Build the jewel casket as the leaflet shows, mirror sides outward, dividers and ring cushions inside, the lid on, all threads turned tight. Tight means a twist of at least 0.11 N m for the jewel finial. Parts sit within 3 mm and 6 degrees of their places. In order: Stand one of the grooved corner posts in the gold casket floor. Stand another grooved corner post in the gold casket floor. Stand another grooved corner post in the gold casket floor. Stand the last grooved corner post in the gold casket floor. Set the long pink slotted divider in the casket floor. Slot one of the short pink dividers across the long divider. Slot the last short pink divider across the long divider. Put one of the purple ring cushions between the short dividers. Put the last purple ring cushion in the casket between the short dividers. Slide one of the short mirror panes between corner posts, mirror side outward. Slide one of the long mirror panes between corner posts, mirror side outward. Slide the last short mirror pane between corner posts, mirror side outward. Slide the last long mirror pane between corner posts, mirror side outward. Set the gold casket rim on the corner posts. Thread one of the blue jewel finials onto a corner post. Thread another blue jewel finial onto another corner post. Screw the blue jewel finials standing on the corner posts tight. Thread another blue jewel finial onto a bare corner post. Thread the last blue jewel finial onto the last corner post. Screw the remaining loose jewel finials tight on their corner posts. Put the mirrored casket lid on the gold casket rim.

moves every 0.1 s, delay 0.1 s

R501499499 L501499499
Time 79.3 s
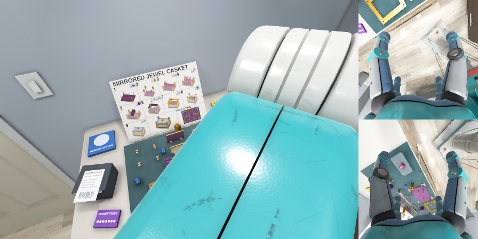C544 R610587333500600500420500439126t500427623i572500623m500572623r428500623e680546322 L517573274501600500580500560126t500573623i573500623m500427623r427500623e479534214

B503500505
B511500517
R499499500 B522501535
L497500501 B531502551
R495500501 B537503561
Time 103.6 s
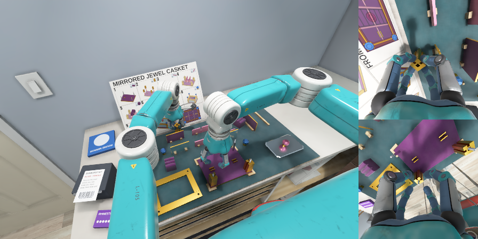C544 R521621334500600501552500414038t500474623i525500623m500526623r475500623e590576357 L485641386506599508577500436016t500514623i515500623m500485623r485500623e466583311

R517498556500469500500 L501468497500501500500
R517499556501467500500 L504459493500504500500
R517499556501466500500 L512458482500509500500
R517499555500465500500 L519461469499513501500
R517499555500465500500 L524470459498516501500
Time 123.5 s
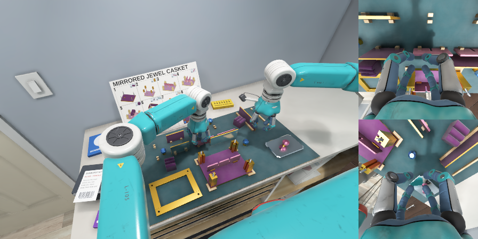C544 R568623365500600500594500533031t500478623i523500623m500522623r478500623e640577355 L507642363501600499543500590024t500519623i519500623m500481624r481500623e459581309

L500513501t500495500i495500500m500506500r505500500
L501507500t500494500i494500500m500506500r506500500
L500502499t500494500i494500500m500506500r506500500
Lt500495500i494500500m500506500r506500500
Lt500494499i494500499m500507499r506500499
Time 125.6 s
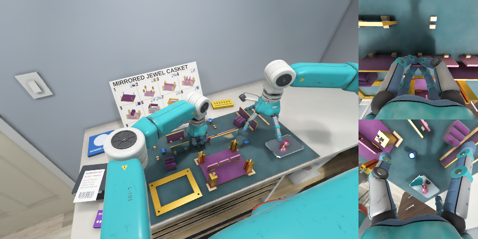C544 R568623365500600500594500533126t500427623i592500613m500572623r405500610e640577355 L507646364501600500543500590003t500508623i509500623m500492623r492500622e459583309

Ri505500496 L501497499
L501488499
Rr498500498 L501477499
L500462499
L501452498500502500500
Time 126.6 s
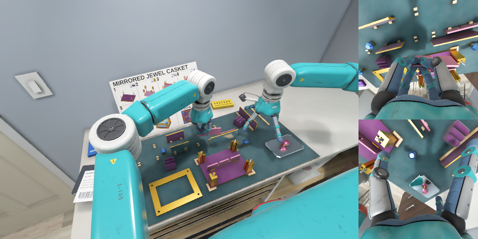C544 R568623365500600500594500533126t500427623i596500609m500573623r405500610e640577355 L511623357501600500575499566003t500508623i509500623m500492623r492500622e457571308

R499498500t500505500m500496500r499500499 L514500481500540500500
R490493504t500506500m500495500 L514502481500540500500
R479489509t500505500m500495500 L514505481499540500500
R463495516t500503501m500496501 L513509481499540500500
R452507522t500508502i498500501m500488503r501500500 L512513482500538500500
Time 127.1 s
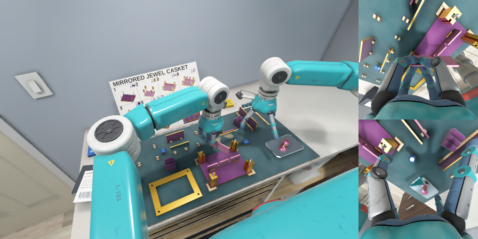C544 R562620368500600500594500533121t500433623i596500609m500567623r406500610e630576358 L519625347501600499600499498003t500508623i509500623m500492623r492500622e457573308

R452523522t500501501i500500499m500496501r498500498 L509516487500531500500
R460535518t500506501i499500501m500489502r499500499 L506515493500522500500
R476537510t500496499i503500497m500506498r497500497 L504509496500512500500
R490531504i503500497r497500497
R498517501t500496498i503500497r498500498 L500499499
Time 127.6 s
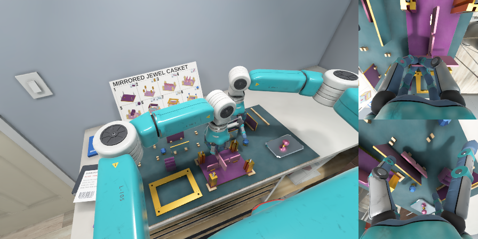C544 R542636378500600499594500533115t500435624i593500611m500563625r408500612e612585360 L522632342501600499590499456003t500508623i509500623m500492623r492500622e457577309

Ri502500498r498500498
Ri502500498r498500498
Rr498500498
R501499499i502500498
R500501498i502500498 L500503499
R500503498501500500500i502500498 L500508499501500501500
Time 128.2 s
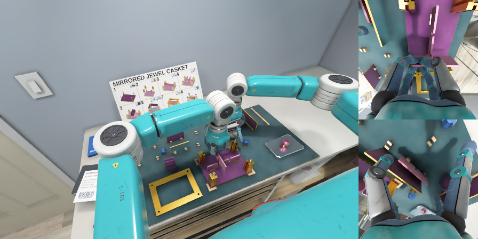C544 R542638378500600500594500533119t500434623i592500612m500566623r410500614e612586360 L522632342501600499590499457003t500508623i509500623m500492623r492500622e457577308

R500504498i502500498 L501511499
R500503499 L501509499
R500502499 L500505499
R500500499500500499500i504500497
hold
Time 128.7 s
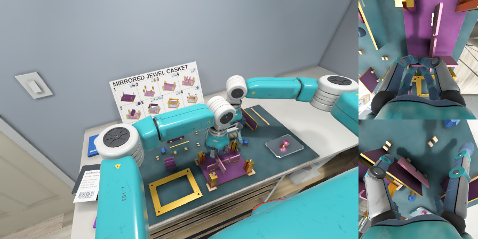C544 R542640377500600500594499533119t500434623i590500614m500566623r410500614e612587360 L522637342500600500590500457003t500508623i509500623m500492623r492500622e457579309

hold
Ri503500497
R501501499i503500497 L500501500
R500503499i503500497 L500503499
R500504500 L501504499
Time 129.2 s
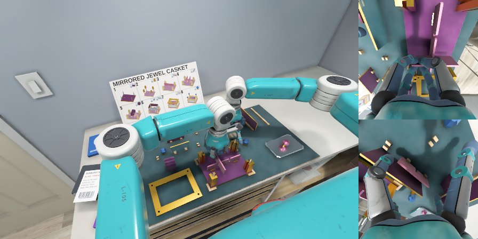C544 R542641377501600500594499533119t500434623i593500612m500566623r410500614e612587360 L522638342500600500590500457003t500508623i509500623m500492623r492500622e457580309

R500504500 L501504499
R501504499 L500504499
R501504499t500505501i503500497m500496500r494500495 L500503499
L500503499
Rt500505500m500496500 L501504499
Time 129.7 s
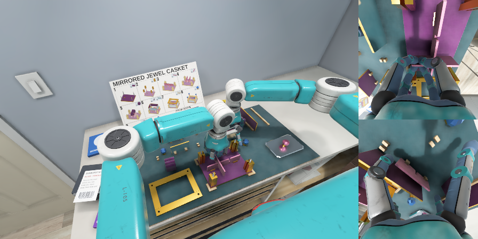C544 R542644378501600500594499533115t500436623i593500611m500564623r408500612e612589360 L522640342500600500590500457003t500508623i509500623m500492623r492500622e457581309

Rm500496500r497500497 L501504499
Rm500496500 L500504499
Rt500502500m500496500 L500504500
Rt500503500m500496500 L500503500
Rt500503500m500496500 L500501499
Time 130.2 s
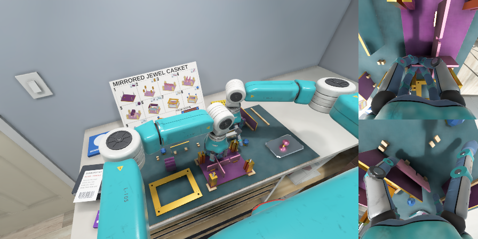C544 R542644378501600500594499533105t500440623i593500612m500559623r407500611e612589360 L522643342500600500590500457003t500508622i509500623m500492623r492500622e458582309

Rt500503500m500496500 L500499499
Rt500503500m500496500
Rt500503500m500496500
Rt500503500m500496500
Rt500503500m500496500
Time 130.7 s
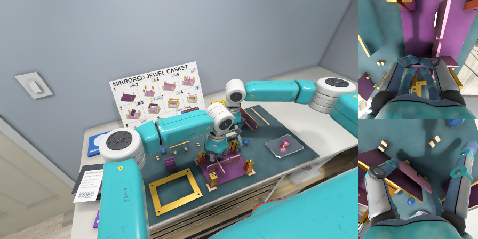C544 R542644378501600500594499533095t500445623i593500612m500553623r407500611e612589360 L522643342500600500590500457003t500508622i509500623m500492623r492500622e457582309

Rt500503500m500496500
Rt500503500m500495500
Rt500499500m500499500 Lt500492496i487500493m499513493r512500494
R500499499t500504501i503500498m500493500r498500498 L501498499t500499500i499500500m500501500r501500500
Rt500510500i500500499m500486499r501500500 Lt500501500i501500500m500499500r499500500
Rt500514500i497500502m500481498r503500503 Lt500502499i502500499m500498499r498500499
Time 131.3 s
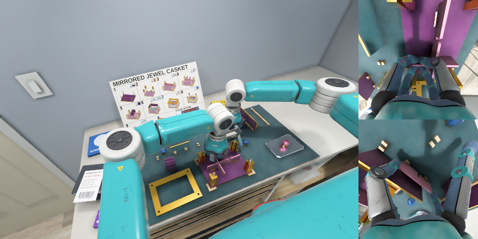C544 R542644378501600501594499533089t500447623i593500611m500549623r408500612e612589360 L522643342500600500590500457006t500510623i510500624m500490624r490500623e458582309

Ri495500504r504500503 L500499499t500503499i503500499m500497499r497500499
Rt500514499i495500504m500480498r504500503 Lt500504499i504500499m500496499r496500499
Ri495500504 Lm500496500r496500500
Ri494500504r504500503 Lt500502500
Ri494500504r503500502 Lt500501501i501500501m500498501
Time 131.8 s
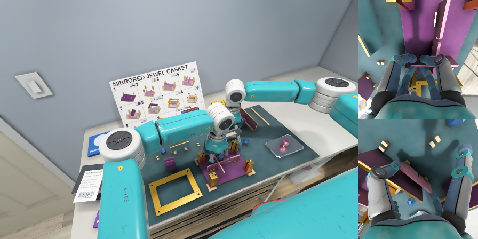C544 R542644378501600500594499533087t500448623i587500616m500549623r413500616e612589360 L522643342500600500590500457015t500514622i514500622m500486623r486500622e457582309

Li501500501r499500501
Ri495500503
hold
Lt500501500
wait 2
L500494499
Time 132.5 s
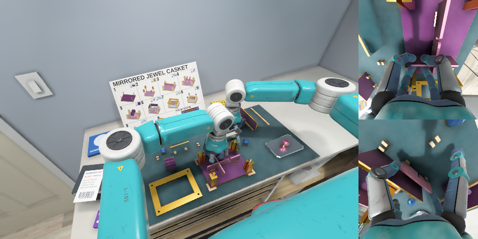C544 R542644377501600500594499533087t500448623i580500620m500549623r417500619e612589360 L522643342500600500590500457017t500515623i515500623m500485624r485500623e457582309

L501486499
R501494499 L500476499500499500500t500508500i508500500m500491500r492500500
R501484499 L499467499500498500500t500516500i517500500m500483500r483500500
R500470500 L488464498500494500500t500517500i518500500m500482500r483500500
R500455500 L470469496500488500500i513500500r487500500
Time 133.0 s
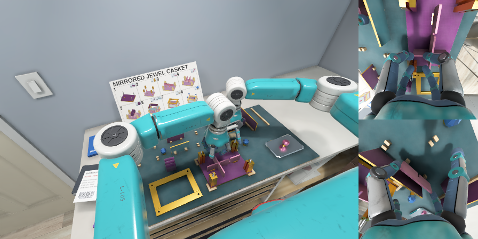C544 R542638378501600501594499533087t500448623i580500620m500549623r417500619e612586360 L520630342500600500592500461043t500529623i527500623m500473624r473500623e455575308

R499453492500493500500 L455479495500482500500
R496461478500481500500 L447490494500479500500
R496475468500470500500 L446499493500477500500
R496488465500463500500 L446504493500476500500
R496497465499460500500 L449511494499477500500
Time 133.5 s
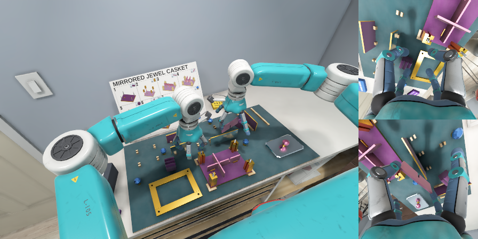C544 R540621366500600501574499567087t500448623i580500620m500549623r417500619e612577360 L493626340500600500600500498055t500534623i534500623m500466624r466500623e435573296

R495499467499460500500 L453520495499479500500
R495500468500460500500 L465525496500484500500
R496502468500460500500 L481524497501489501500
R496505467500460500500 L493517498500494501500
R496509467499461500500 L499507499
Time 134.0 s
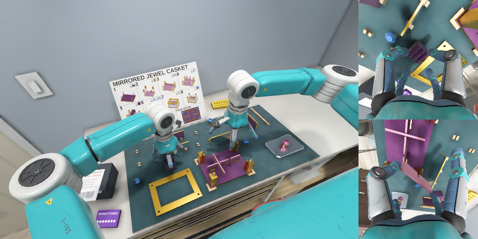C544 R537623347500600501500499600087t500448623i580500620m500549623r417500619e608579360 L477638339500600500597500525055t500534623i534500623m500466624r466500623e425579288

R496513470499466500500 L500501500
R498518479500474500500
R499516488500483500500
R500507495
hold
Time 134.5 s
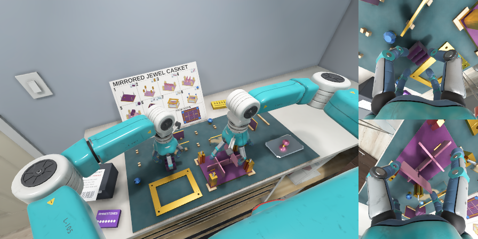C544 R536630340500600500467500594087t500448623i580500620m500549623r417500619e604584359 L477638339500600500597500525055t500534623i534500623m500466624r466500623e425579288

R501498499500500500500
hold
R500499499
R499502500
R499506500 L501501500501500499500
R499509500 L501503500501499499500
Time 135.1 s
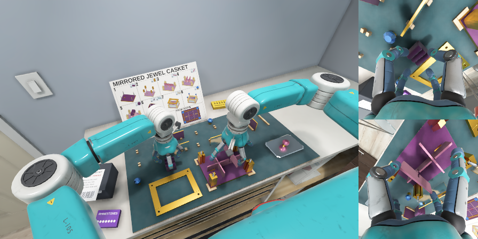C544 R535632340500600500467500594087t500448623i580500620m500549623r417500619e604585359 L477639339500600500597500525055t500534623i534500623m500466624r466500623e425579288

R499510499 L500504499
R500508499 L500503499
hold
hold
hold
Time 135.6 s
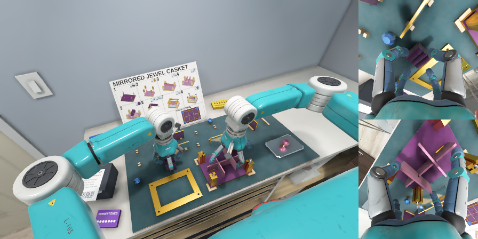C544 R535635340500600500467500594087t500448623i580500620m500549623r417500619e604587359 L477640340501600500597499526055t500534623i534500623m500466624r466500623e425580288

R500500499 L501500499
R500502499 L501502499
R500504499 L500503499
R500504500 L500504499
R501505500 L500504499
R501505499 L501504499
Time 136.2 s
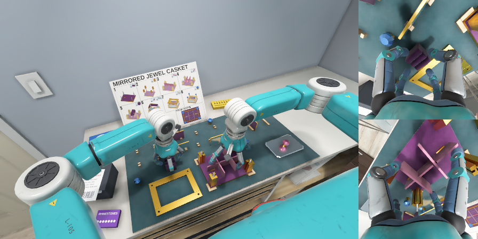C544 R535638340500600500467500594087t500448623i580500620m500549623r417500619e604588359 L477643339501600500597499526055t500534623i534500623m500466624r466500623e425582288

R501504499 L501502500t500495500i495500500m500506500r505500500
R500504499 L500500500
R500505499 L500499499t500495500i495500500m500506500r505500500
R500505499 Lt500495500i495500500m500506500r505500500
R500498499 Lt500495500i495500500m500506500r505500500
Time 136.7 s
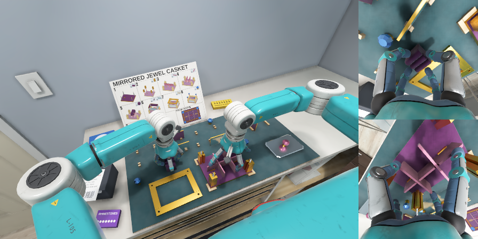C544 R535641340500600500467500594087t500448623i581500619m500549623r417500619e605590359 L477644339501600500597499526042t500528623i528500623m500472624r471500623e425582288

Lt500495500i495500500m500506500r505500500
Lt500499500i499500500m500501499r506500500
Lt500497499i496500499m500506498r504500499
Lt500496498i494500497m500507497r506500497
L500499500r505500497
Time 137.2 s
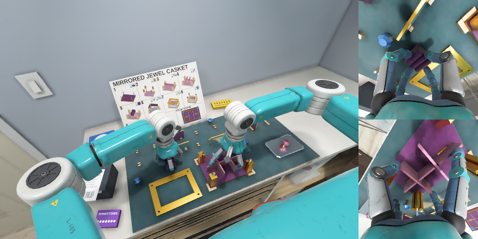C544 R535640340500600500467500594087t500448623i581500620m500549623r417500619e604589359 L477644339501600500597499526038t500526623i527500623m500475624r474500624e425582288

R501499500 Lt500494498i491500497m500509497r507500497
R502499500 Lt500490496i486500495m500515494r514500495
R502499500 Lt500488495i482500493m500518492r517500493
hold
hold
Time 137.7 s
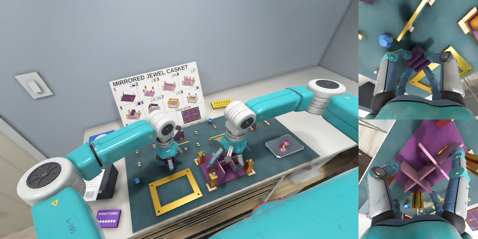C544 R535640340500600500467500594087t500448623i581500620m500549623r417500619e605589359 L477644340501600500597499526036t500525623i525500623m500476623r475500623e425582288

R501499500
Rt500510500m500485499 Li484500494m500517493r515500494
Rt500503500i499500500m500495500r499500500 Lt500490496i485500494m500516494
R501499499t500499500i499500500m500501500 Lr514500494
Rt500498500i500500501m500502500 Li486500495r514500495
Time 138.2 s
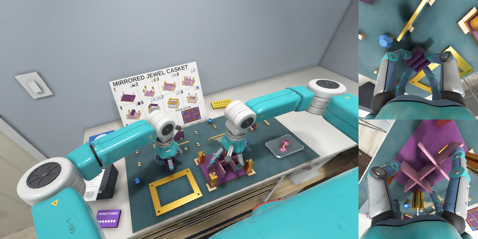C544 R536640340500600500467500594089t500447623i581500619m500550623r417500619e605589359 L477644340501600500597499526036t500525623i525500623m500476623r475500623e425582288

Rt500497500i499500501m500503500 Lm500515494
Rt500496500i499500501m500504500r501500501 Lt500491497r513500495
Rt500496500i504500498m500506500r494500496
Rt500498500i511500492r492500494
Ri512500491r494500495
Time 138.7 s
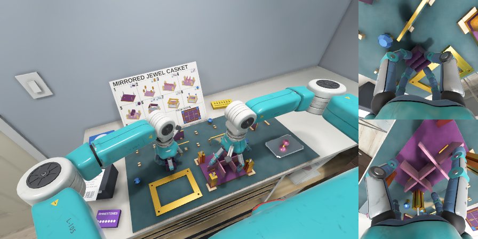C544 R536640340500600500467500594100t500442623i585500617m500556623r413500616e605589359 L477644340501600500597499526036t500525623i525500623m500476623r475500623e425582288

Ri508500494r496500497
Ri506500495r491500493
Ri504500497
Rr494500495
Rr497500497
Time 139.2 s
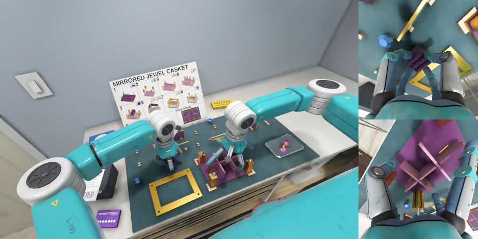C544 R536640340500600500467500594101t500443623i596500609m500557623r406500610e605589359 L477644340501600500597499526036t500525623i525500623m500476623r475500623e425582288

Rr498500498
Rr498500498
Ri501500499r497500497
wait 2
R501490500 L500489499
R502483503t500504500m500496500r498500498 L502477499
R507482516501498500500t500512500m500488500 L510462498i487500495m500514495
R513485532501496500500 L521454497500499500500
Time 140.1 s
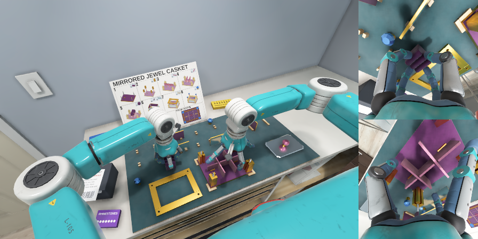C544 R536636342500600500466500594097t500445623i595500610m500555623r406500611e607586360 L478637339501600500597499526036t500525623i525500623m500476623r475500623e426578289

R518491544500494500500t500509500m500488500 L536457495500498500500
R521497550499492500500m500488500 L549465493500498500500
R521499553500491500500t500503500m500488500 L557475492499498500500
R521499553501490500500t500504500m500495500 L562483492499498500500
R522499552501490500500t500510500m500495500 L563491492500497500500
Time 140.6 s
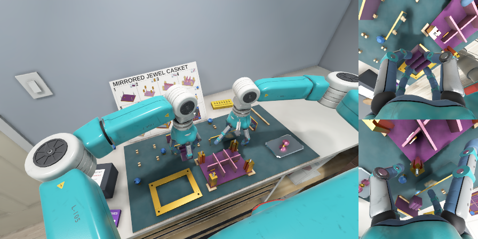C544 R547633367500600500454500589068t500456623i595500610m500537623r407500611e619584360 L501619336501600500596499529036t500525623i525500623m500475623r475500623e441569300

R522499552500491500500t500503499i501500499m500495499 L563497492
R521500552500492500500t500506499i499500501m500488498r499500499 L560508492500498500500
R519503548501493500500t500501500i501500499m500499500r497500497 L552519493
R513509533501495500500t500505499i501500499m500497499r497500498 L532526495
R507513517t500503501i502500498m500504501r498500498 L512526498
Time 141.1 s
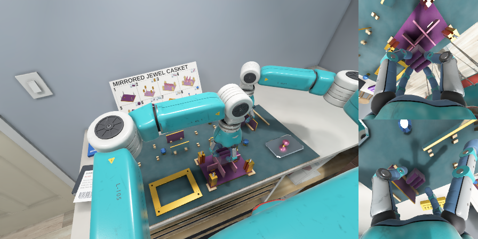C544 R559635393500600499441500581053t500464623i594500610m500530623r407500612e622584359 L531624331500600499595500532036t500525623i525500623m500475623r475500623e463571310

R502509505t500502500r497500497 L501516499
hold
R501499499i503500497m500502500 L500499499
hold
R500499499
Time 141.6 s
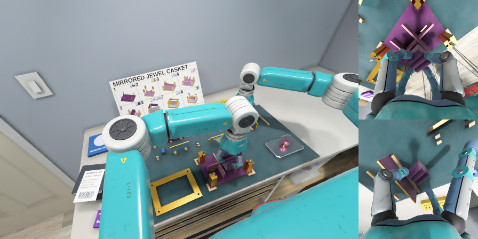C544 R560638396500600500440500580053t500466623i594500610m500533623r404500609e622586359 L532630331500600500595500532036t500525623i525500623m500475623r475500623e463574310

R500500498 L500501499501499499500
R500501497500499500500i502500498 L500502498
R500502497 L499504498
R500503498 L500504499
R500504499 L500504499
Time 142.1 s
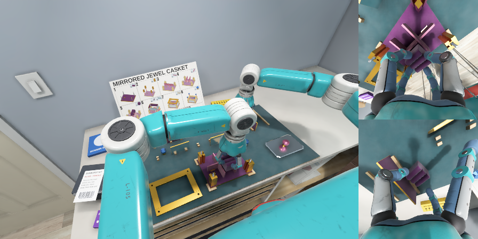C544 R560640395500600500440500580054t500466623i594500611m500534623r404500608e622586359 L532632331501600500594499533036t500525623i525500623m500475623r475500623e462575310

R500504499501500500500 L500504499
R501503499 L500504499
R501503499 L500504500
R500503499 L500504500
R500503499t500504500m500496500 L500504499
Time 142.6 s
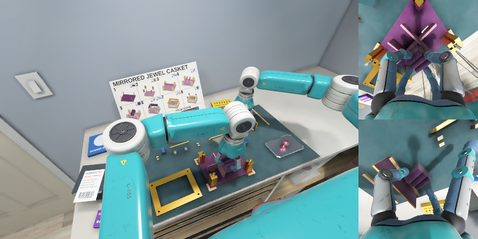C544 R560642395500600500440500580054t500466623i594500611m500534623r404500608e622588359 L532634331501600500594499533036t500525623i525500623m500475623r475500623e462576310

L500504499
Rt500504500m500495500 L501504499
R500499500t500504500m500495500 L501504499
Rt500504500m500496500 L500504499
Rt500504500m500496500 L500504500
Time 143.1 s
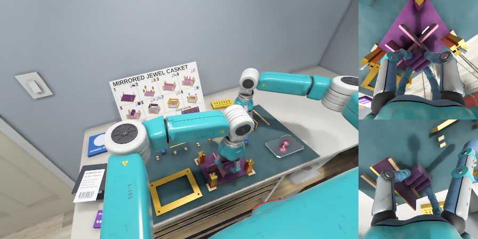C544 R560643395500600500440500580043t500472623i594500611m500528623r404500608e622588359 L532637331501600500594499533036t500525623i525500623m500475623r475500623e462578310

Rt500504500m500496500 L500504500
Rt500501500m500499500 L500504499
Rt500503499i502500499m500494498r501500501 L500499499
Rt500507497i499500501m500489496r504500503
Rt500509496i496500503m500486494r505500504
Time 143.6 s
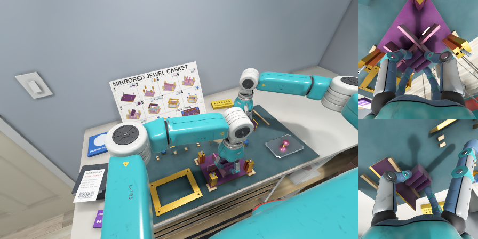C544 R560643395500600500440500580039t500474623i594500610m500526623r404500609e622588359 L532639331501600500594499533036t500525623i525500623m500476623r475500623e462579310

Ri495500504m500487495r505500504
Rt500509497i495500504m500487495r505500504
Ri495500504r505500504
Ri494500504r506500504 Li487501495m501513495r512501495
Rr506500504 L500498499t500495498i494500498m500506498r506500498
